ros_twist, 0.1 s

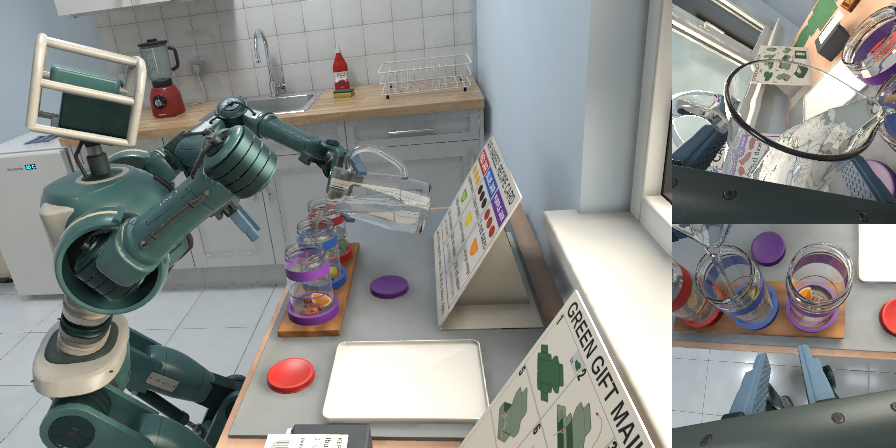R 295 -69 202, 47 -6 -88, -12 -99 0, 31. L 519 -57 229, 1 -99 -17, -29 16 -94, 101. Base. Camera 265 -1125 637, 17 90 -39, 96 -24 -12

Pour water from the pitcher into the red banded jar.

right_twist: {linear: {x: 0.000, y: 0.000, z: 0.000}, angular: {x: 0.00, y: 0.00, z: 0.00}}
right_gripper: {position: 0.031}
left_twist: {linear: {x: 0.001, y: 0.003, z: 0.006}, angular: {x: -0.02, y: -0.04, z: 0.05}}
left_gripper: {position: 0.092}
cmd_vel: {linear: {x: 0.000, y: 0.000}, angular: {z: 0.00}}
